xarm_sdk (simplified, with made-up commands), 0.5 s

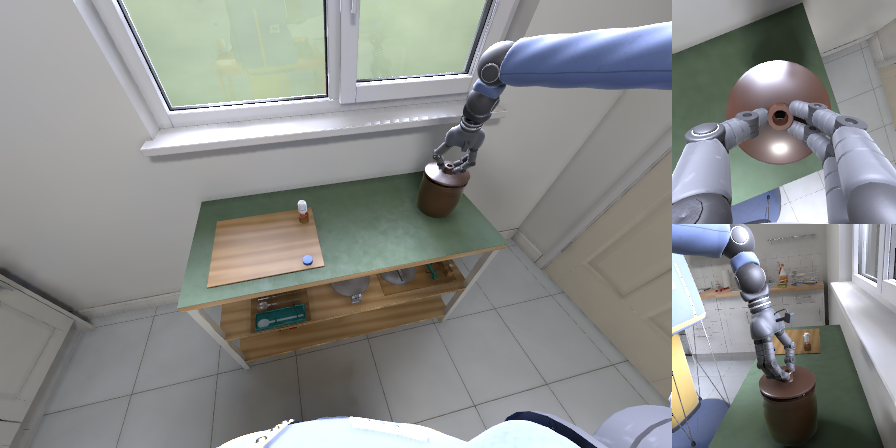R 892 -460 204, 27 -10 -96, -26 -96 3, 25, tips 0 -31 176, 15 16 177, -15 16 178. Camera 138 -11 711, 69 -3 -72, -4 -100 0
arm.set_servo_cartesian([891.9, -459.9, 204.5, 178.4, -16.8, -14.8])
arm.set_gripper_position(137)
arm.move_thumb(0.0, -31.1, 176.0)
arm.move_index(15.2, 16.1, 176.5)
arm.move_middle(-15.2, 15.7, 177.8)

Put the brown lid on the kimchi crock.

arm.set_servo_cartesian([891.3, -459.9, 194.7, 178.5, -16.8, -14.7])
arm.set_gripper_position(54)
arm.move_thumb(0.0, -6.1, 166.9)
arm.move_index(15.2, -0.9, 169.4)
arm.move_middle(-15.2, -5.3, 168.3)
